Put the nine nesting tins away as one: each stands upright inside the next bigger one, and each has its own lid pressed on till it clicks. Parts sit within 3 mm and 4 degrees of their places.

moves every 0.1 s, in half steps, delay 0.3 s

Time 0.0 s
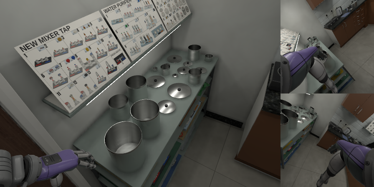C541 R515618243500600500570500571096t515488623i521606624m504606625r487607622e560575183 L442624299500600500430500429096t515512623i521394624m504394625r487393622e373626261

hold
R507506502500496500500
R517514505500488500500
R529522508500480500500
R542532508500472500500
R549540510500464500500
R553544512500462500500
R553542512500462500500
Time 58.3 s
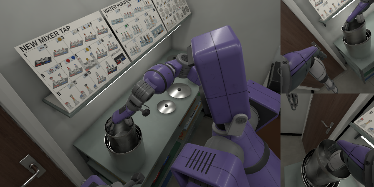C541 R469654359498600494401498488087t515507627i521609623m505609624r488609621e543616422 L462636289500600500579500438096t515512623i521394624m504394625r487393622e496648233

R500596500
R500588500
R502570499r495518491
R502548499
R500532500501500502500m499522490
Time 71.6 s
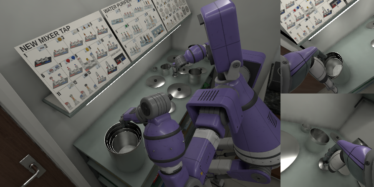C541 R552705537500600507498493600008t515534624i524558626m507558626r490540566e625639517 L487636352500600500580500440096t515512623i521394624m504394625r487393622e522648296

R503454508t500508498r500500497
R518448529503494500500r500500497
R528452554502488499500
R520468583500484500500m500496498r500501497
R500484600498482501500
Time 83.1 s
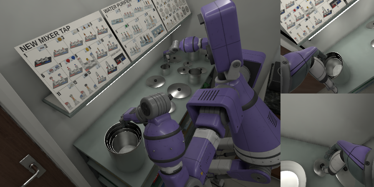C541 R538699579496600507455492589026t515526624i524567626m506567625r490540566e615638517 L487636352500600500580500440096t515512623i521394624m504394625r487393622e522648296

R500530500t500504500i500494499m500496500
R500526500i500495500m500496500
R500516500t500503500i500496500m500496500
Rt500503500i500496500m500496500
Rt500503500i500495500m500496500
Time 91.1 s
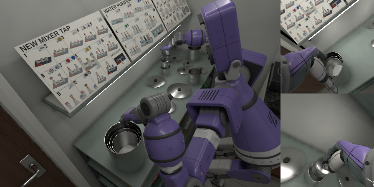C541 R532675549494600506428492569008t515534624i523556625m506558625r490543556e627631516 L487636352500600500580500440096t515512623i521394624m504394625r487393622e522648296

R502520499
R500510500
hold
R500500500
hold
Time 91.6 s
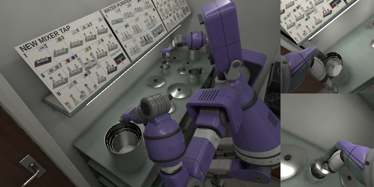C541 R533680549494600504428493569008t515534624i523556625m506558625r490543556e628632517 L486636352500600500580500440096t515512623i521394624m504394625r487393622e522648296

R500502500
R500514500
R500528500e500502500
R500542500
R500546500
R500542500
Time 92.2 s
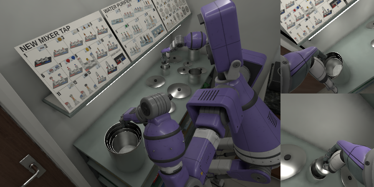C541 R533682549494600504428493569008t515534624i523556625m506558625r490543556e628633517 L487636352500600500580500440096t515512623i521394624m504394625r487393622e522648296

R500532500
R500524500
R500520500
R500510500
hold
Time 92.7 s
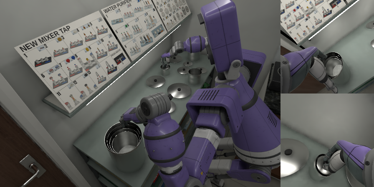C541 R533692549494600504428493569008t515534624i523556625m506558625r490543556e627636517 L486636352500600500580500440096t515512623i521394624m504394625r487393622e522648296

hold
R501502502t500505499i500498499m500498499
R501498502t500499500i500499500m500499500
Ri500501500m500501500
Rt500498500i500502500m500502500
Rt500498500i500503500m500503500
Rt500498500i500503500m500503500
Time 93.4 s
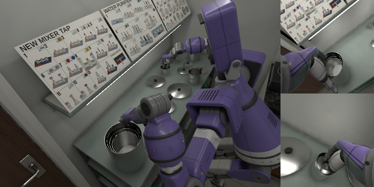C541 R533694549494600504428493569010t515532624i524556626m506559625r490543556e627636517 L486636352500600500580500440096t515512623i521394624m504394625r487393622e522648296

Rt500498500i500504500m500503500r500499501
Rt500499500i500505500r500498505
R502486499r500499505
R503464500i500502500r500499505
R523456513500502500500t501496500i500505500m500505500r500499505
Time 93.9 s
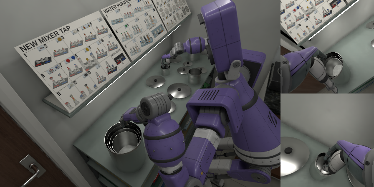C541 R533694549494600504428493569017t514530624i524561625m506563625r490543557e627636517 L487636352500600500580500440096t515512623i521394624m504394625r487393622e522648296

R553464532r500499504
R579482545499504498500i500503500r500499503
R591498550499506498500
R594514551499506498500
R593528549499504498500
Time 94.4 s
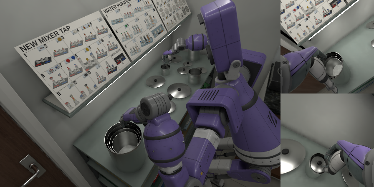C541 R543685555494600504429493570027t515526624i524568625m506568625r490540565e636634515 L486636352500600500580500440096t515512623i521394624m504394625r487393622e522648296

R594534548499504498500
R593536546499506498500
R593534546500506497500
R589530544500506497500
R571526535499506498500
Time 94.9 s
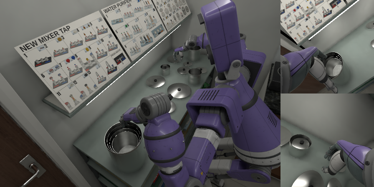C541 R566691567496600503432494573027t515526624i524568625m506568625r490540566e652637511 L486636352500600500580500440096t515512623i521394624m504394625r487393622e522648296

R551526526
R527520514
R511510507
hold
hold
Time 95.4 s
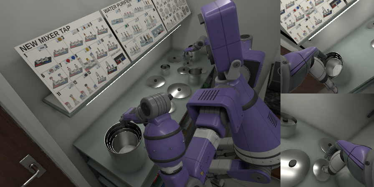C541 R585699577497600503435496576027t515526624i524568625m506568625r490540566e657638508 L487636352500600500580500440096t515512623i521394624m504394625r487393622e522648296

hold
hold
R500512500
R499524498t500503500i500497500m500497500
R500530500t500505500i500495500m500495500
R500526500i500495500m500495500
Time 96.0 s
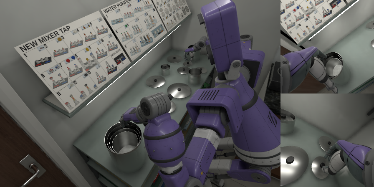C541 R586700577497600503435496576027t515526624i524568625m506568625r490540566e657638508 L487636351500600500580500440096t515512623i521394624m504394625r487393622e522648296

R500516500t500504500i500495500m500495500
R500504500t500503500i500495500m500495500
Rt500504500i500495500m500495500
Rt500504500i500494500m500495500
Rt500501499i500498499m500499499
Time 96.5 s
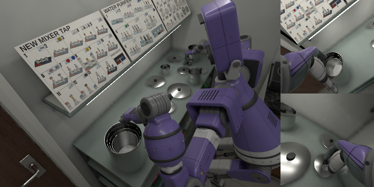C541 R586706577497600503435496576013t515532624i524560626m506560626r490540566e656639509 L487636351500600500580500440096t515512623i521394624m504394625r487393622e522648296

Rt500505498i499498498m500498498r500500499
Rt501510497i499497498m500496498r500500497
Rt501512497i499495499m500495498
R500496500t501512497i499494499m500494498r500500497
R497480500t501512496i498493498m500493497r500500497
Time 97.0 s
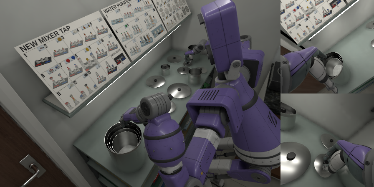C541 R586706577497600503435496576010t516534624i524558625m506559625r490540564e656639509 L487636352500600500580500440096t515512623i521394624m504394625r487393622e522648296

R493460498t501513496i498492497m500492497
R477444490r500500497
R455436482500502500500
R431446471r500501497e474486513 Le500498500
R417460463500502500500
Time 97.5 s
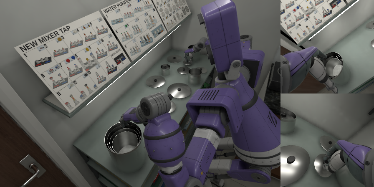C541 R584698576497600503435496576009t516534624i523557625m506558625r490540560e657638508 L487636352500600500580500440096t515512623i521394624m504394625r487393622e522648296

R412458460
R416460459500502500500r500501499
R414460459500502500500
R410466457500502500500
R414476459r500501499e434484517
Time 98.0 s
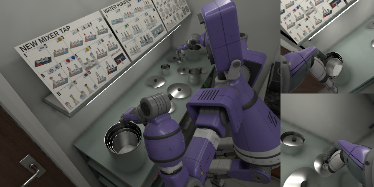C541 R562685566497600504437495577009t516534624i524557625m506558625r490541557e647635513 L486636352500600500580500440096t515512623i521394624m504394625r487393622e522648296

R420484461500502500500
R439496472
R458508480
R480508491
hold
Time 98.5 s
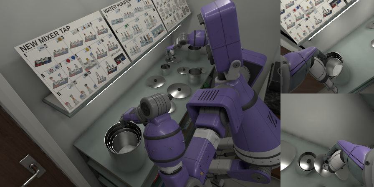C541 R540679556497600504438496578009t516534624i524557625m506558625r490543556e631632516 L486636351500600500580500440096t515512623i521394624m504394625r487393622e522648296

hold
hold
R488510484
R476520473
R474528474
R482534481
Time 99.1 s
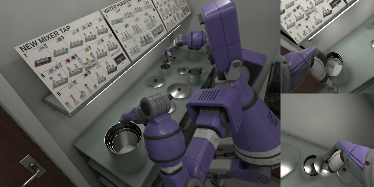C541 R536682552497600503438496578009t516534624i524557625m506558625r490543556e628632517 L487636352500600500580500440096t515512623i521394624m504394625r487393622e522648296

R493532491
R498526497
R500522500
R500518500
R503520500
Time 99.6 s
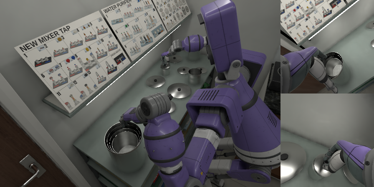C541 R533689549497600504438496578009t516534624i524557625m506558625r490543556e624635517 L487636352500600500580500440096t515512623i521394624m504394625r487393622e522648296

hold
hold
R500498500
R504476499
R520450489500494500500
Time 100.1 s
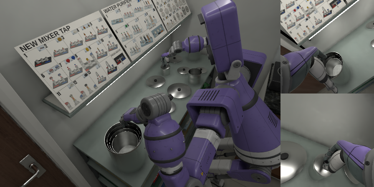C541 R533690549496600504438495578009t515534624i524558625m506558625r490543556e624635517 L487636351500600500580500440096t515512623i521394624m504394625r487393622e522648296

R541432475501488502500
R563430463500484500500
R575432456500480500500
R575432450500478500500
R576434447499478498500
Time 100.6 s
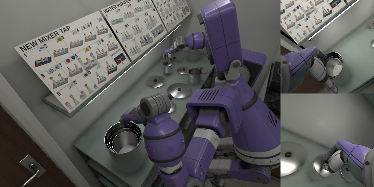C541 R541677544497600503432495573009t516534624i524558625m506558625r490543556e635632516 L486636351500600500580500440096t515512623i521394624m504394625r487393622e522648296

R580440444499478498500
R582450443499476498500
R588468440499476498500
R591486438497476500500t500514496i499494498
R582502443497478500500e575532446 Le500502500
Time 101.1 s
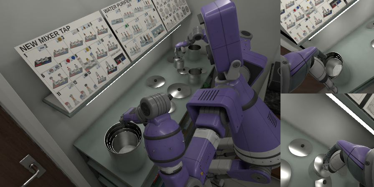C541 R565660528496600504417495556009t516534624i524558625m506558625r490543556e657632508 L486636352500600500580500440096t515512623i521394624m504394625r487393622e522648296

R570510450499480498500
R551518462499486498500
R534522475499492498500
R517514489497494500500
hold
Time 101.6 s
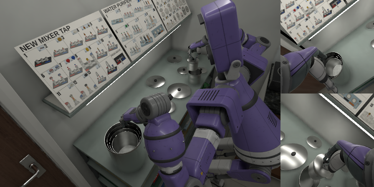C541 R583662515496600503409495542009t516534624i524558625m506558625r490543556e677640494 L487636352500600500580500440096t515512623i521394624m504394625r487393622e522648296

R500498500499500498500
hold
hold
R502510499
R503522500
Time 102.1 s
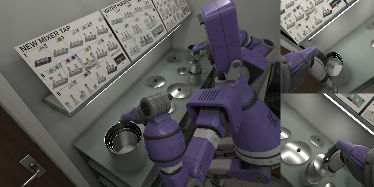C541 R585664514496600502408496540009t516534624i524558625m506558625r490543556e679641492 L486636352500600500580500440096t515512623i521394624m504394625r487393622e522648296

R503526500
R502520499
R500510500
R500504500
R500500500
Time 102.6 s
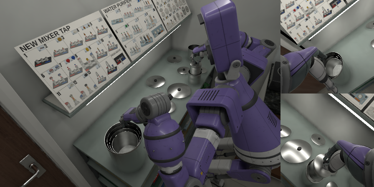C541 R585669513496600502408496540009t516534624i524558625m506558625r490543556e680641490 L487636352500600500580500440096t515512623i521394624m504394625r487393622e522648296

hold
hold
R500516500
R500538500e508508491
R500556500e507510489
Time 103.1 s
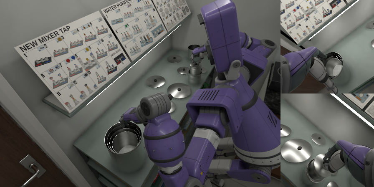C541 R585669514496600502408496540009t516534624i524558625m506558625r490543556e681641490 L487636352500600500580500440096t515512623i521394624m504394625r487393622e522648296

R500564500e507508489
R500558500
R502546499
R500532497
R499522498
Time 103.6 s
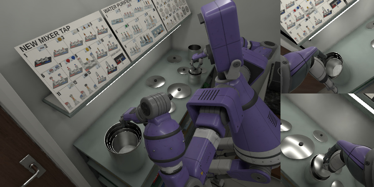C541 R585683514496600502408496540009t516534624i524558625m506558625r490543556e682642488 L487636352500600500580500440096t515512623i521394624m504394625r487393622e522648296

R500512500
hold
hold
Rt500510497i499495499m500494498
R500498500t500503499i500498499m500498499
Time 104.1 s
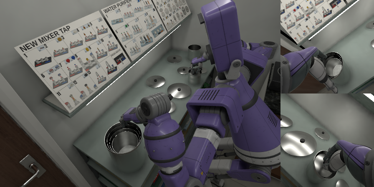C541 R585689513496600502408496540009t516534624i524558626m506558626r490543556e683642487 L486636351500600500580500440096t515512623i521394624m504394625r487393622e522648296

Rt500499500i500501500m500501500
Rt500499500m500501500
Rt500499500i500502500m500502500
Rt500498500i500503500m500502500
Rt500495500i500506500m500506500r500499502
Rm500505500r500499505
Rt500498500r500499505
R501494502m500500499r500499506
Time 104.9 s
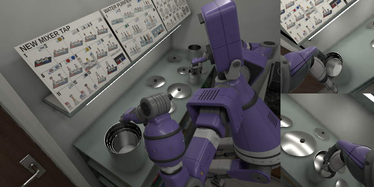C541 R585688513496600502408496540020t516529625i524564626m506564626r490542557e682642487 L487636352500600500580500440096t515512623i521394624m504394625r487393622e522648296

R501476502r500499505
R505460509500504500500t500498500i499502500m500502500r500499504
R516458536500514500500t499497500i499503500m500503500
R530468563499524498500m500503500e503506498
R541490580498530497500t500499500r500500501e505506496
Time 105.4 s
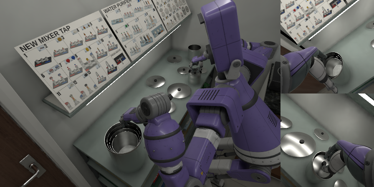C541 R586684514496600502409496541023t516528625i524566626m506566625r490540565e683642487 L486636352500600500580500440096t515512623i521394624m504394625r487393622e522648296

R547516585498532497500e502506496
R548544577500528497500
R548564567500524497500
R547566560499520498500
R545562556499518498500
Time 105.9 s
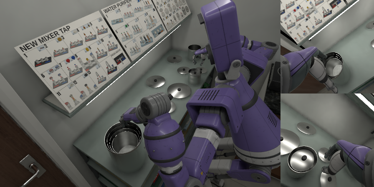C541 R597684534498600501422498563028t515525625i523569626m506569625r490540566e683643486 L486636352500600500580500440096t515512623i521394624m504394625r487393622e522648296

R532548541500512497500e500506500
R521538524502506499500
R507520509
hold
R500500500
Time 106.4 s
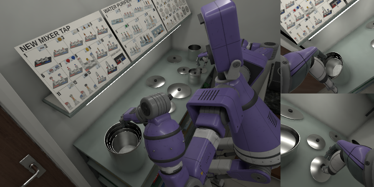C541 R607699547500600500431500573029t515525625i523569626m506569625r490540566e684643486 L486636352500600500580500440096t515512623i521394624m504394625r487393622e522648296

hold
R500502500
R500514500
R500526500t500504500i500495500m500497500
R499528498t500506500i500494500m500495500
R500524497i500494500
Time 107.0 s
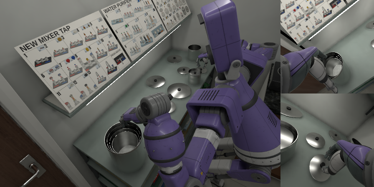C541 R607702547500600500431500573028t515525625i523568626m506569625r490540566e684643486 L487636352500600500580500440096t515512623i521394624m504394625r487393622e522648296

R502514499t500505500i500494500m500495500
R500504500t500505500i500494500m500495500
Ri500493499m500495500
Ri500498499m500499500
Rt500506498i500497499m500499499r500500499
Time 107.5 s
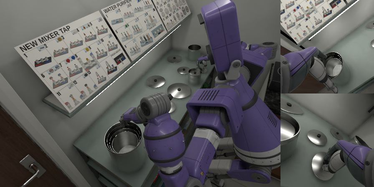C541 R607706547500600500431499573014t515532625i524560626m506562625r490540566e683643486 L487636351500600500580500440096t515512623i521394624m504394625r487393622e522648296

Rt501510496i499495498m500497498r500500497
Rt501513496i499493498m500495498
Rr500500497
R500496500t501514496i498492498m499494498r500500497
R499478498t502517495i498491497m499493497r500500497
R495456497t502517494r500500497
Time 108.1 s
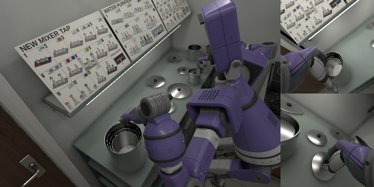C541 R607706547500600500431500573011t515533624i524558626m507560625r490540563e683643486 L487636351500600500580500440096t515512623i521394624m504394625r487393622e522648296

R483432488499498498500t502518494i498490496m500492496r500501497e500502500
R473414478499494498500e497502505
R470408475500490500500r500501498e492500509
R468412469500488500500e492498512
R461428454500484500500r500501498e488496514
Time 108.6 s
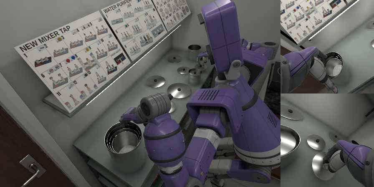C541 R604692544500600500430500571010t515534624i524557626m506560625r490541558e683642486 L487636352500600500580500440096t515512623i521394624m504394625r487393622e522648296

R457450437499480498500
R454470426500478500500
R457488424498478501500
R467500439498482501500
R479508463498488501500
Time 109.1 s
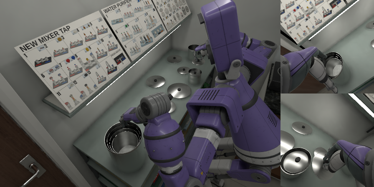C541 R592675528500600501418500557010t515534624i524557626m506560625r490542556e681641489 L486636352500600500580500440096t515512623i521394624m504394625r487393622e522648296

R491508482
hold
hold
R499500498
R492508483
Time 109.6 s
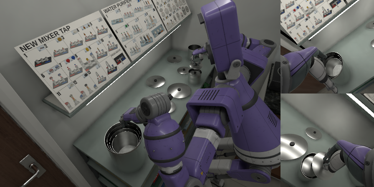C541 R588675521500600500414500551010t515534624i524557626m506560625r490542556e681641490 L487636352500600500580500440096t515512623i521394624m504394625r487393622e522648296

R485518466e498508501
R485528466
R490534477
R496532488
R499526496
R500522500
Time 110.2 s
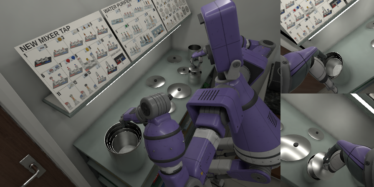C541 R585680514500600500414500551010t515534624i524557626m506560625r490542556e680641490 L486636351500600500580500440096t515512623i521394624m504394625r487393622e522648296

R500520500
hold
R500518500
hold
hold
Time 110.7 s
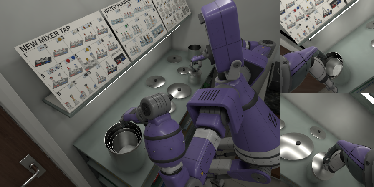C541 R585685513499600500414499551010t515534624i524557625m506560625r490542556e680641490 L487636351500600500580500440096t515512623i521394624m504394625r487393622e522648296

R501500502
R501482504
R502458519500504500500
R506442533501510502500
R512442560502516499500
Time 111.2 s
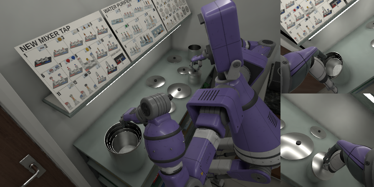C541 R585683514500600499414500551010t515534624i524557625m506560625r490542556e680641490 L486636352500600500580500440096t515512623i521394624m504394625r487393622e522648296

R513450581502520499500e482498519
R514454591500524500500e477500523
R518454593500524500500
R517452592500524500500
R517452589502524499500
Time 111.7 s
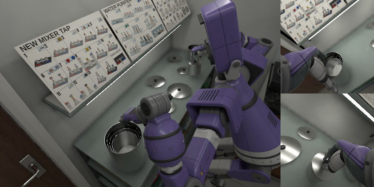C541 R588670531500600499423500564010t515534624i524557625m506560625r490542556e676640494 L486636352500600500580500440096t515512623i521394624m504394625r487393622e522648296

R517450589503524500500
R518448590503524500500
R518450593502524499500
R516454594502526499500
R516466594502526499500
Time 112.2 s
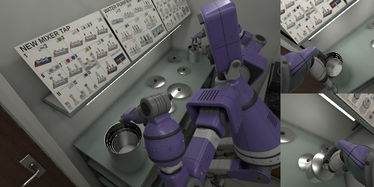C541 R593657556500600499440500580010t515534624i524557625m506560625r490542556e668635501 L487636352500600500580500440096t515512623i521394624m504394625r487393622e522648296

R520474596502526499500
R524486601503528500500
R524500598504526499500
R522510589503524498500e445478518
R518514575503522498500
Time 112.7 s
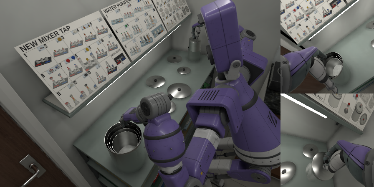C541 R598648583499600498461501592010t515534624i524557625m506560625r490542556e654629510 L486636352500600500580500440096t515512623i521394624m504394625r487393622e522648296

R515516554504516499500
R509518534503510500500
R505512516502506499500
hold
hold
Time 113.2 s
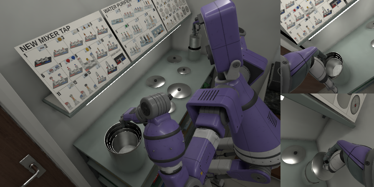C541 R603653601499600499477501597010t515534624i524557625m506560625r490542556e642626514 L487636352500600500580500440096t515512623i521394624m504394625r487393622e522648296

hold
hold
R502508499503500500500
R502520499
R502524499
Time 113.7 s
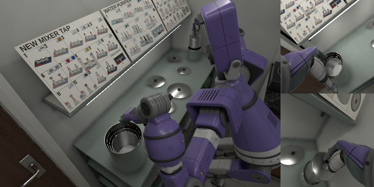C541 R603653601500600499478501598010t515534624i524557625m506560625r490542556e641626514 L487636352500600500580500440096t515512623i521394624m504394625r487393622e522648296

R499520498
hold
R500502500
hold
hold
